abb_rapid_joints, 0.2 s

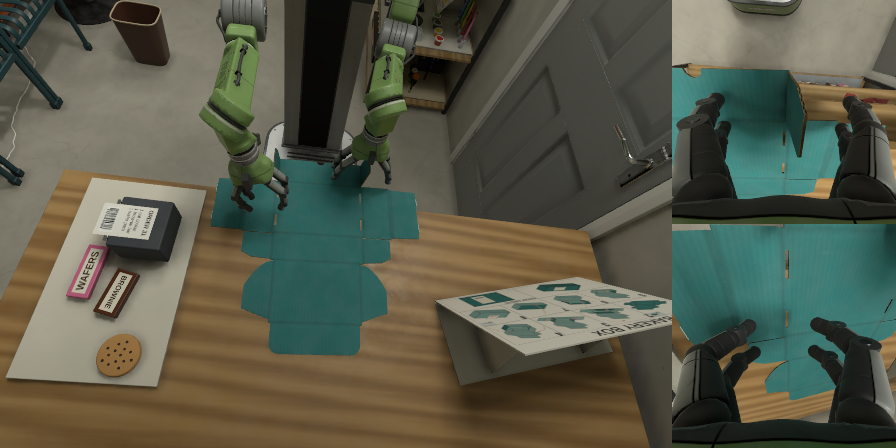R joints -4 7 64 29 50 -112 -50, 609 -104 896, 12 24 -96, -5 97 24, 60, tips 18 -38 146, 18 38 147, -18 38 147, -18 -38 147. L joints -9 -17 57 69 53 -139 -26, 468 136 855, 2 0 -100, -4 100 0, 126, tips 19 74 147, 18 -74 146, -18 -74 146, -18 74 147. Torso joints 721. Base. Camera 1019 -13 1637, -44 10 -89, -5 99 13
T_ROB_R: MoveAbsJ [-3.8,7.2,63.9,29.1,50.2,-112.2,-50.4], vmax, fine, tool0;
T_ROB_R: g_MoveTo 59.8;
T_ROB_R: Set_thumb [18.3,-38.2,146.5];
T_ROB_R: Set_index [18.4,37.5,146.7];
T_ROB_R: Set_middle [-18.4,37.7,146.8];
T_ROB_R: Set_ring [-18.4,-37.9,146.7];
T_ROB_L: MoveAbsJ [-9.2,-16.7,57.0,68.8,52.8,-138.6,-25.8], vmax, fine, tool0;
T_ROB_L: g_MoveTo 126.1;
T_ROB_L: Set_thumb [18.5,73.8,146.6];
T_ROB_L: Set_index [18.4,-74.3,146.3];
T_ROB_L: Set_middle [-18.4,-74.4,146.3];
T_ROB_L: Set_ring [-18.4,74.0,146.6];
Set_torso [720.7];
Set_base [0.0,0.0,0.0];

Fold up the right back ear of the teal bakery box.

T_ROB_R: MoveAbsJ [1.7,10.7,57.9,29.8,55.8,-104.5,-60.2], vmax, fine, tool0;
T_ROB_R: g_MoveTo 60.1;
T_ROB_R: Set_thumb [18.3,-37.8,146.4];
T_ROB_R: Set_index [18.4,37.8,146.8];
T_ROB_R: Set_middle [-18.4,38.0,146.8];
T_ROB_R: Set_ring [-18.4,-38.1,146.8];
T_ROB_L: MoveAbsJ [-9.3,-17.4,55.2,69.5,51.4,-136.6,-27.0], vmax, fine, tool0;
T_ROB_L: Set_thumb [18.5,73.0,146.1];
T_ROB_L: Set_index [18.4,-73.7,146.1];
T_ROB_L: Set_middle [-18.4,-73.8,146.1];
T_ROB_L: Set_ring [-18.4,73.5,146.3];
Set_base [0.1,-0.1,0.0];
